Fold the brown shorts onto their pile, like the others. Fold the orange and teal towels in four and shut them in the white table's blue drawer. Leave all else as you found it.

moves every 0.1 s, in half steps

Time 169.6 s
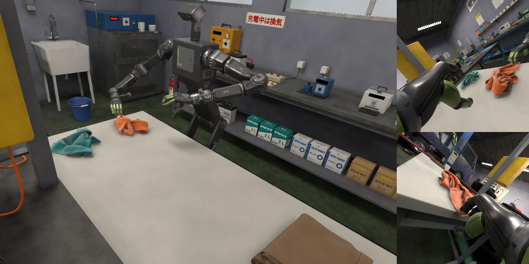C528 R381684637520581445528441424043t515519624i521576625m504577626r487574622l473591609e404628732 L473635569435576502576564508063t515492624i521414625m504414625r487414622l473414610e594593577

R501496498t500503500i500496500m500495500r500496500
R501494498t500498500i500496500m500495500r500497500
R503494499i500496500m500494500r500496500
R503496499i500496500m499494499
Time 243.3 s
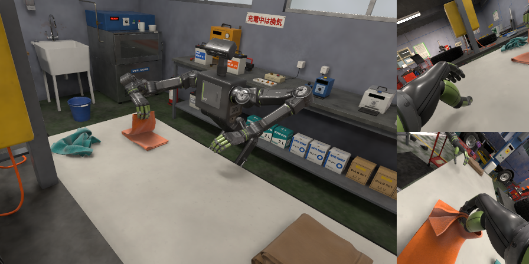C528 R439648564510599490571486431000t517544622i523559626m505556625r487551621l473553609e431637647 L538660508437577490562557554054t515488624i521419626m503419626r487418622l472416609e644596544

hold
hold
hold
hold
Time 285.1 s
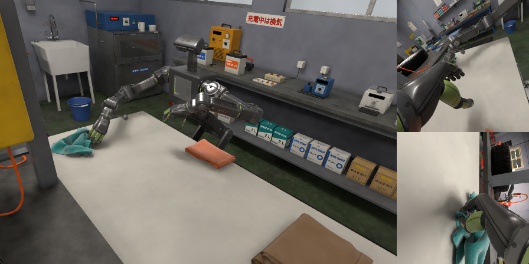C528 R375679541448584486524500403000t516545621i521559626m503558625r487552622l472554609e394648645 L483645545480595523594526477068t515494625i521412626m504412625r487411621l473411609e584626543

Ri498474488r500498500
Rt505533479
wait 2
R500488503500502497500
R501472502501504494500
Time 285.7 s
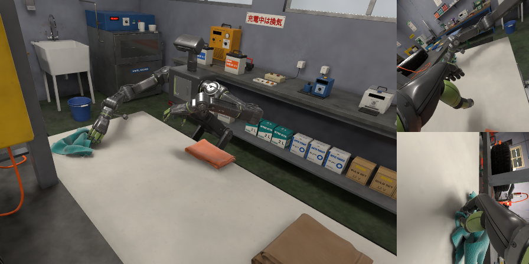C528 R375678542449585487523500403000t516545621i521559626m503558625r487551622l472553609e394648645 L482645545480595523594526477068t515494625i521412626m504412625r487411621l473411609e584626543

R503456500499504493500t504531481i498475488m502487494
R504446502500506490500t503525487i499479491m501489495
R506440505500506487500t501517493i498483494m501491497e492466493
R506436505499506486500t500513495i496486495m500493497
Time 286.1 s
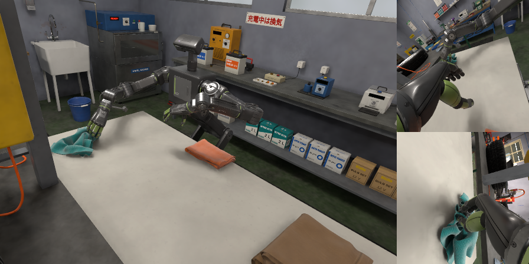C528 R376667542455589489519498402000t517544622i523559626m504558626r487551622l472553609e392642644 L483645545480595523594526477068t515494625i521412626m504412625r487411621l473411609e585625543

R506438508498508484500m501492497l501499500
R509438508495508484500t501514494i498485494
R510436510494508482500
R513438513494508479500
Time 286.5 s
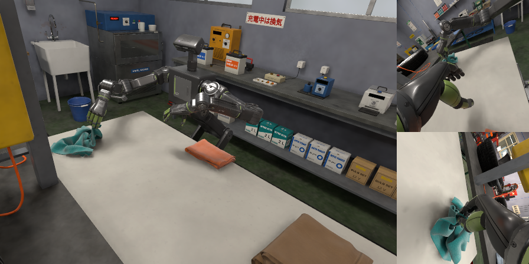C528 R379654543467594488513492401000t516544622i521559626m504558626r487551622l473553609e391637643 L483645545480595523594526477068t515494625i521412626m504412625r487411621l473411609e584626543

R514438515494508479500
R515440516494510482500
R518440516492510481500
R519440518492508481500
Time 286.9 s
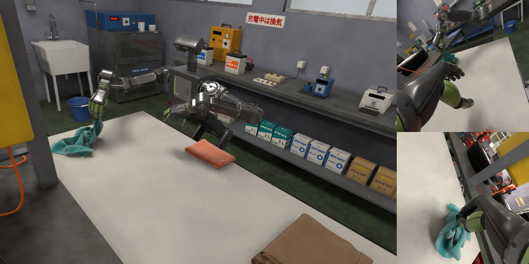C528 R384641546481597485504485401000t516544622i521559626m504558626r487551622l473552609e390633644 L483645545480595523594526477068t515494625i521412626m504412625r487411621l473411609e584626543

R519442521494508479500
R519442521494508479500
R520442520492508481500
R522444521494508482500
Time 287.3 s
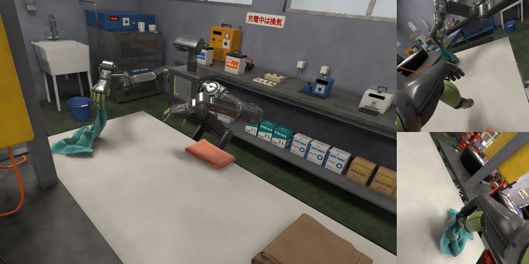C528 R389629550494598480496480402000t516544622i521559626m504558626r487551622l473552609e389630645 L483645545480595523594526477068t515494625i521412626m504412625r487411621l473411609e584626543

R520444522491508482500
R520444522488508481500
R521446524488508484500e491488515
R523446523488506484500
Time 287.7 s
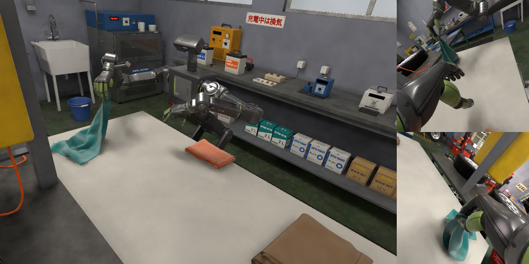C528 R394617554505596472487473405000t516544622i520559626m504558626r487551622l473552609e387628647 L483645545480595523594526477068t515494625i521412626m504412625r487411621l473411609e584626543

R524446524486506483500
R522448526485508484500
R522448526485508484500
R525448526488506484500
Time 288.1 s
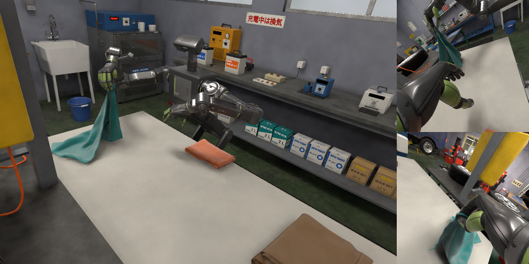C528 R400606559515591461478465409000t516544622i520559626m504558626r487551622l473552609e386627650 L483645545480595523594526477068t515494625i521412626m504412625r487411621l473411609e584626543

R526448528488506484500t502516493i500484494m500491496
R525450529485508484500t502520490i499481493m500490495
R526450530486508483500t503524488i499479492m501489495
R526450530488506484500t504528485i498477490m501488494
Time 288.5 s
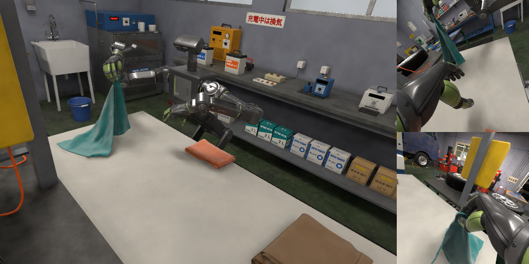C528 R406595565524584451468459414000t517544622i524558627m504558626r487551622l473552609e385626652 L483645546480595523594526477068t515494625i521412626m504412625r487411621l473411609e584626543

R529450531486506485500t504532481i498474488m501487493r500499500
R529452531485506484500t503536477i493473487m501485492l500499500
R529452531486506483500
R529452531488508484500i497472486
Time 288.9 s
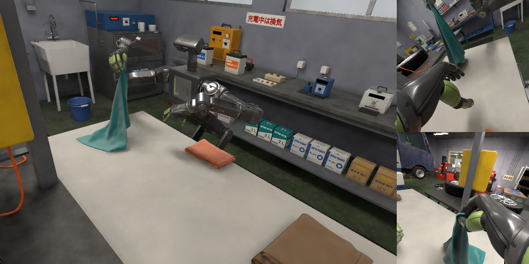C528 R413584570531575442459455421000t515545622i522559627m504558627r487550622l473552609e385625652 L483645545480595523594526477068t515494625i521412626m504412625r487411621l473411609e584626543

R529456531488506484500m501484492
R525462529489506486500
R521470524490504490500
R518476519492502493500r500499500
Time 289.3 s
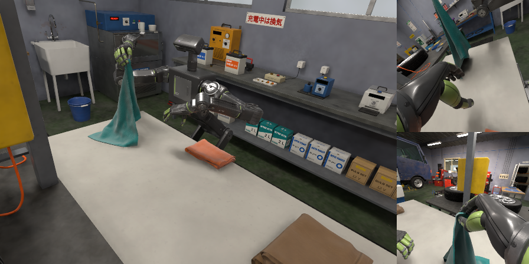C528 R418577575535567435452453426000t516545622i523559626m504558627r487550622l473552609e385623652 L483645545480595523594526477068t515494625i521412626m504412625r487411621l473411609e584626543

R509486511496502495500
R502494506
hold
hold
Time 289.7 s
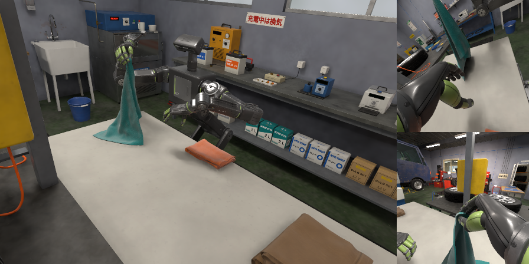C528 R419576576535566434451453427000t516545622i523559626m504558627r487549622l473552609e385622652 L483645545480595523594526477068t515494625i521412626m504412625r487411621l473411609e584626543

hold
hold
R499498506
hold
hold
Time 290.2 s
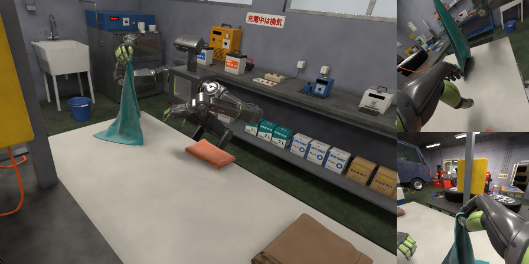C528 R419576576535566434451453427000t516545622i523559626m504558627r487549622l473552609e385622652 L483645545480595523594526477068t515494625i521412626m504412625r487411621l473411609e584626543

hold
L500496503
R500490503e500492503 L500490503e500492500
R500478503e500480503 L500478503e500480500
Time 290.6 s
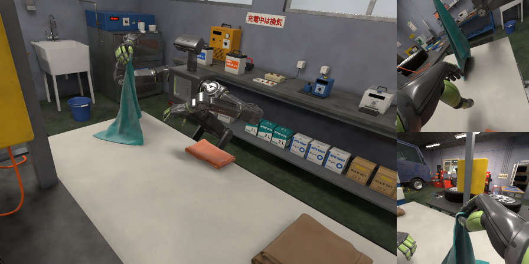C528 R419575576535566434451453427000t516545622i523559626m504558627r487549622l473552609e384622652 L483644545480595523594526477068t515494625i521412626m504412625r487411621l473411609e584625543

R501466504e498468501 L500466503e500466500
R501456504e500460500 L500456503e499460498
R499446506e500452497 L500446503e496462498
R501448504e500452497 L501448504e496460498
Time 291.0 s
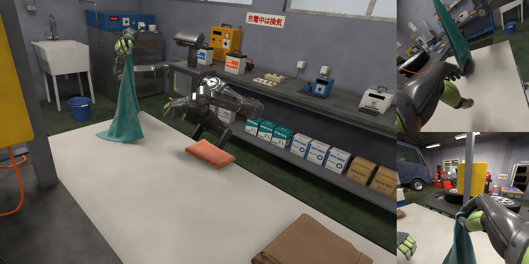C528 R419566576535566434451453427000t516545622i523559626m504558627r487549622l473552609e385613652 L482635545480595523594526477068t515494625i521412626m504412625r487411621l473411609e584617543

R501454504e500458500 L501456504e500458500
R500458503e500462500 L500458503e500460500
R500456503e500460500 L500456503e500458500
R501454504e500456500 L500454503e500456500
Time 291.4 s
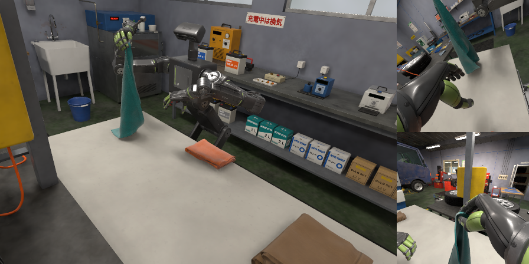C528 R419556576535566434451453427000t516545622i523559626m504558627r487549622l473552609e385603652 L482625545480595523594526477068t515494625i521412626m504412625r487411621l473411609e584608543

R501454504e498458501 L500454503e500456500
R499454506e498456501 L501454504e500456500
R498456504e500458500 L501456504e500458500
R501458504e500462500 L500460503e500462500
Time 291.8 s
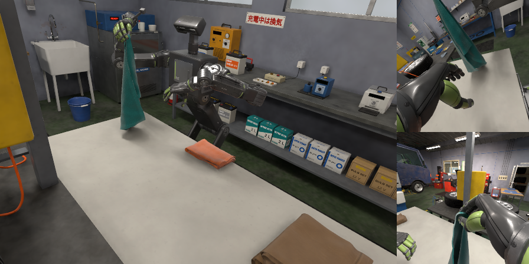C528 R419547576535566434451453427000t516545622i523559626m504558627r487549622l473552609e385593652 L482615546480595523594526477068t515494625i521412626m504412625r487411621l473411609e584598543

R501456504e500460500 L500456503e499460498
R500460503e500464500 L500460503e500462500
R500460503e500464500 L500460503e500462500
R501462504e500464503 L501462504e500458500
